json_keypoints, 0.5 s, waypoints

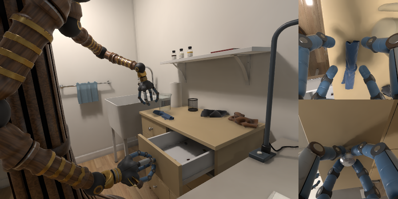R 324 -173 44, 98 16 -14, -21 68 -70, 26, tips 0 -21 178, 22 0 178, 0 24 178, -25 0 179. L 602 280 253, 24 0 -97, 69 70 17, 80, tips 0 50 179, 50 0 179, 0 -50 179, -50 0 179. Base. Camera 0 -781 494, 48 86 -18, 86 -50 -7
{"right": {"points": [206.8, -191.5, 61.6, 328.9, -188.4, 60.3, 319.3, -157.4, 28.3], "thumb": [0.0, -21.1, 177.8], "index": [21.9, 0.3, 178.0], "middle": [-0.5, 24.0, 178.1], "ring": [-24.6, 0.3, 178.7]}, "left": {"points": [573.0, 279.6, 369.8, 636.2, 314.5, 261.8, 567.5, 244.6, 244.9], "thumb": [0.0, 49.5, 178.8], "index": [49.7, 0.0, 178.6], "middle": [-0.1, -49.6, 178.6], "ring": [-49.8, 0.1, 179.0]}, "base": [0.0, 0.0, 0.000]}

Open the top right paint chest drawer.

{"right": {"points": [198.6, -193.1, 61.2, 319.3, -186.2, 55.2, 312.8, -164.6, 32.9], "thumb": [0.0, -3.9, 167.3], "index": [-4.9, 1.9, 161.1], "middle": [-1.1, -4.0, 162.1], "ring": [4.4, -0.2, 160.9]}, "left": {"points": [573.2, 279.3, 369.8, 636.3, 314.3, 261.8, 567.7, 244.5, 244.8], "thumb": [0.0, 49.4, 178.8], "index": [49.8, -0.1, 178.5], "middle": [-0.1, -49.7, 178.6], "ring": [-50.0, 0.1, 178.9]}, "base": [0.3, 0.0, 0.000]}
